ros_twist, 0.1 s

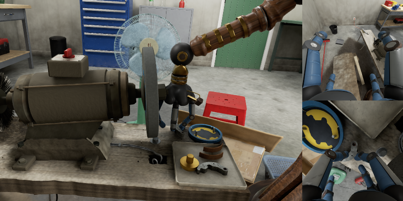R 250 -534 32, 0 0 -100, 82 -58 0, 51, tips 0 -28 181, 18 1 178, 0 42 179, -116 0 177. L 641 195 726, 66 -56 -50, -13 -74 66, 195, tips 0 110 179, 110 0 179, 0 -110 179, -110 0 179. Base. Camera 697 120 460, -43 -82 -38, -90 44 6

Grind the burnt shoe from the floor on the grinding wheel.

right_twist: {linear: {x: 0.000, y: 0.000, z: 0.000}, angular: {x: 0.00, y: 0.00, z: 0.00}}
right_gripper: {position: 0.047}
right_thumb: {thumb_x: 0.000, thumb_y: 0.036, thumb_z: -0.010}
right_index: {index_x: 0.021, index_y: 0.027, index_z: -0.003}
right_middle: {middle_x: 0.000, middle_y: 0.000, middle_z: 0.000}
right_ring: {ring_x: 0.000, ring_y: 0.000, ring_z: 0.000}
left_twist: {linear: {x: 0.000, y: 0.000, z: 0.000}, angular: {x: 0.00, y: 0.00, z: 0.00}}
left_gripper: {position: 0.195}
left_thumb: {thumb_x: 0.000, thumb_y: 0.000, thumb_z: 0.000}
left_index: {index_x: 0.000, index_y: 0.000, index_z: 0.000}
left_middle: {middle_x: 0.000, middle_y: 0.000, middle_z: 0.000}
left_ring: {ring_x: 0.000, ring_y: 0.000, ring_z: 0.000}
cmd_vel: {linear: {x: 0.000, y: 0.000}, angular: {z: 0.00}}
